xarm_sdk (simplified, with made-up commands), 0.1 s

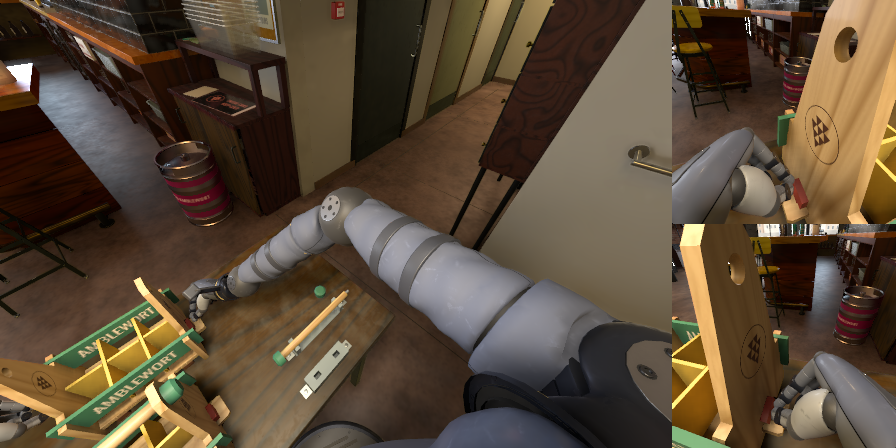R 530 212 85, -23 57 -79, 93 37 0, 0, tips 15 39 124, 17 51 125, 7 43 70, -10 40 62, -21 39 56. L 425 488 82, 23 -57 -79, -93 -37 0, 0, tips 12 -42 123, 17 -51 126, 6 -44 67, -10 -42 60, -21 -40 54. Base. Camera 126 -29 722, 65 -26 -72, -37 -93 0
right.set_servo_cartesian([530.3, 211.6, 85.0, 179.9, -37.5, 112.1])
right.set_gripper_position(0)
right.move_thumb(14.9, 39.4, 124.4)
right.move_index(16.8, 50.6, 125.2)
right.move_middle(6.7, 43.5, 70.3)
right.move_ring(-9.7, 40.5, 62.2)
right.move_little(-20.8, 39.1, 56.2)
left.set_servo_cartesian([424.7, 487.8, 82.4, 179.7, -38.1, -68.0])
left.set_gripper_position(0)
left.move_thumb(12.0, -41.7, 123.1)
left.move_index(17.4, -51.3, 125.7)
left.move_middle(6.5, -44.0, 67.5)
left.move_ring(-9.8, -41.8, 59.5)
left.move_little(-21.2, -40.5, 54.0)
base.move(0.0, 0.0, 0.0)

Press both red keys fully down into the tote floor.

right.set_servo_cartesian([527.9, 224.2, 82.4, 179.8, -37.5, 113.7])
right.move_thumb(15.2, 44.4, 123.0)
right.move_index(17.6, 45.7, 123.6)
right.move_middle(6.7, 43.5, 69.0)
right.move_ring(-9.8, 41.0, 61.1)
right.move_little(-20.4, 39.0, 55.9)
left.set_servo_cartesian([430.0, 480.5, 74.5, 179.7, -38.1, -66.7])
left.move_thumb(14.9, -45.0, 122.3)
left.move_index(18.1, -48.1, 124.7)
left.move_middle(6.5, -44.0, 67.6)
left.move_ring(-9.8, -40.9, 60.4)
left.move_little(-20.8, -40.5, 54.1)
base.move(0.1, 0.0, 0.0)
